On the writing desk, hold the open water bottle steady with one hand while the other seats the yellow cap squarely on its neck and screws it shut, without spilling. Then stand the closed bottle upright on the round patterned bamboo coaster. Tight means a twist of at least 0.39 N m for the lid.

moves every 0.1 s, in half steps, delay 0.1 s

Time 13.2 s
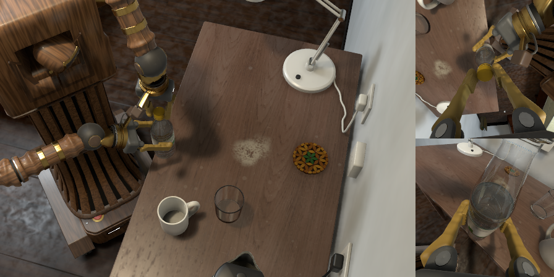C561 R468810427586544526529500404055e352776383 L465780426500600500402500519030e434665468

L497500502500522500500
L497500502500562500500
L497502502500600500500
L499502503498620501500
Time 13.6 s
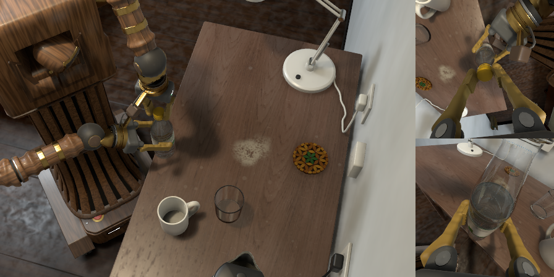C561 R468810427586544526529500404055e352776383 L464780426500600501408500539030e436665469

L499502503498624501500
L499500503498626501500
L498500501500626500500
L498500501500626500500
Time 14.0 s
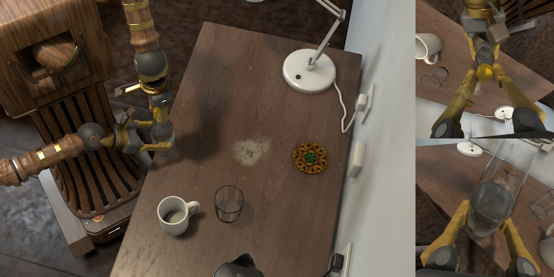C561 R468810427586544526529500404056e352775383 L464780426500600500459500591030e445664473

L498500501500624500500
L498500501498624501500
L499500503498626501500
L499500503500626500500
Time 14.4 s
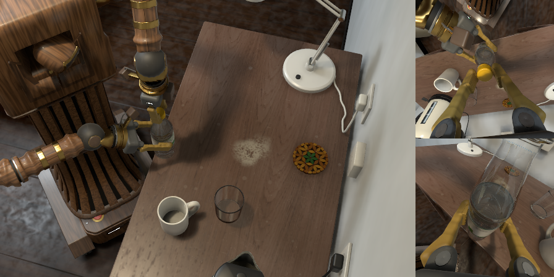C561 R468810427586544526529501404056e352775383 L464780426500600500533500595030e455664476

L498500501500626500500
L498500501500624500500
L498500501500624500500
L499502503498624501500
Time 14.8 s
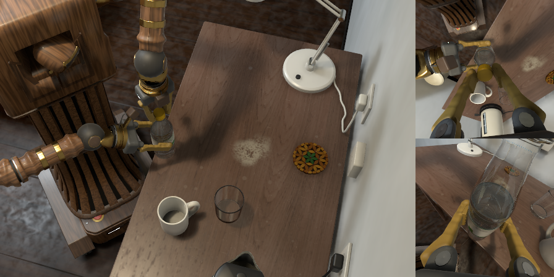C561 R468810427586544527529501404056e352776383 L464780426500600501589500546030e466667479

L498502501498626501500
L498500501500626500500
L498500501500626500500
L498500501500624500500
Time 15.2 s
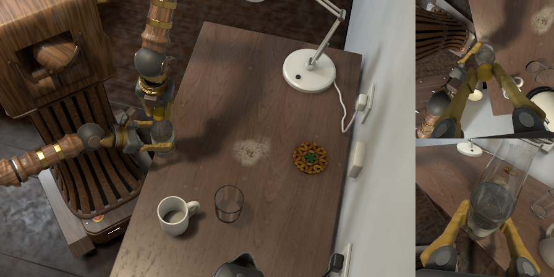C561 R468810427586544526529501404056e352775382 L465780426500600500596500472030e476672482

L499500503498624501500
L498500504498624501500
L497500502500618500500
L497500502500604500500
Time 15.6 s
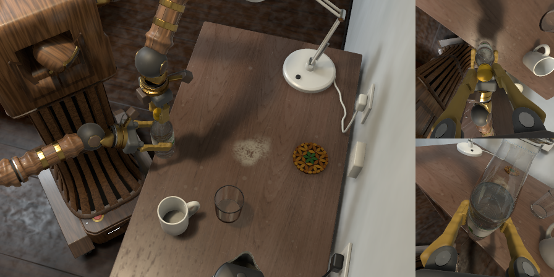C561 R468810427586545526529501404056e352775382 L465780426500600500551500414030e486678485

L497502502500582500500
L498502504500560500500
L498500504498546501500
L497500502500542500500
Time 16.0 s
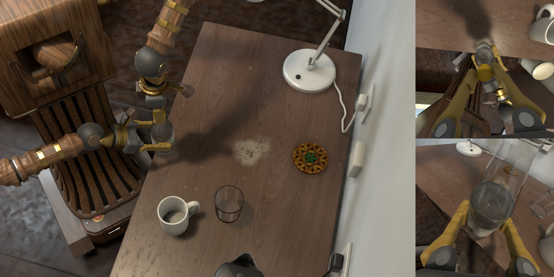C561 R468810427586545525528501404056e352776383 L465781426500600500506500400030e490682486

L498502504500536500500
L498502504500528500500
L498502504500520500500
R498500508500496500500 L498502504501516502500
